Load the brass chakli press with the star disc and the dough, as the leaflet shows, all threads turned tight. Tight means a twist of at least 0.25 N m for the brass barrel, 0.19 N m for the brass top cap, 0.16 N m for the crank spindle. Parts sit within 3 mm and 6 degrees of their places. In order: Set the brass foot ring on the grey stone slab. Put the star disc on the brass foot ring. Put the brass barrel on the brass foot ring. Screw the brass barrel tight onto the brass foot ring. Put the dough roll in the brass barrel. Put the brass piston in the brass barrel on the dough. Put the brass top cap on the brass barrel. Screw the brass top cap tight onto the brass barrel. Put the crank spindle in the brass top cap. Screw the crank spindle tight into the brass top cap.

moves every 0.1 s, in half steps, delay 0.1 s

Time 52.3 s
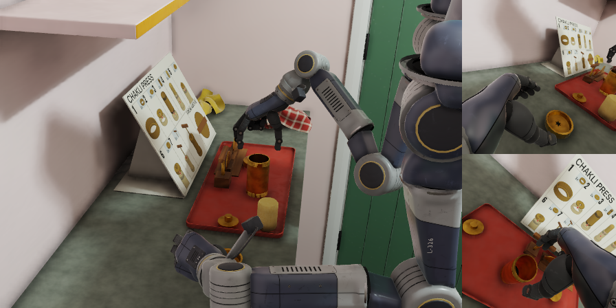C526 R523643556500600501401500512078t515500624i524593625m507593625r490540566l479539560e588636507 L496660466526561574584523451085t515503624i521403626m504403625r487403622l472402606e580639411

R502498501
hold
R503506500498500499500
R504520498
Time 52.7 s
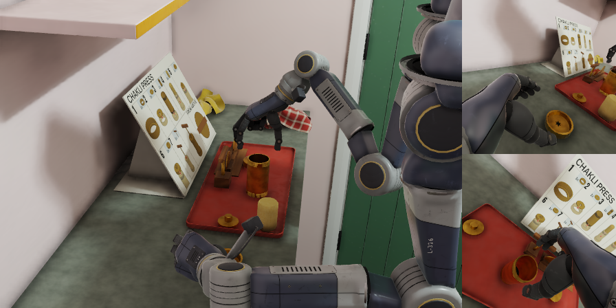C526 R523643557500600501401500512078t515500624i524593625m507593625r490540566l479539560e587636507 L496660466526561574584523451085t515503624i521403626m504403625r487403622l472402606e580639411

R503530500
R503532500
R503530500
R501528498
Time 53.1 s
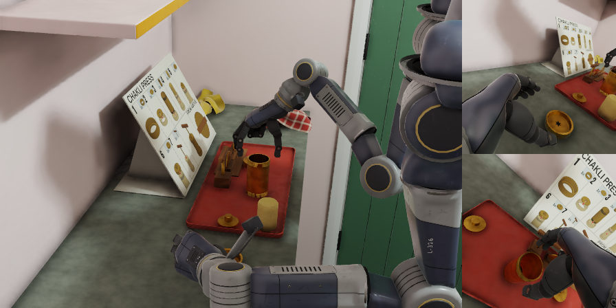C526 R523650556500600500401500512078t515500624i524593625m507593625r490540566l479539560e593638507 L496660466526561574584523451085t515503624i521403626m504403625r487403622l472402606e580639411

R501520498
R501508498
hold
hold
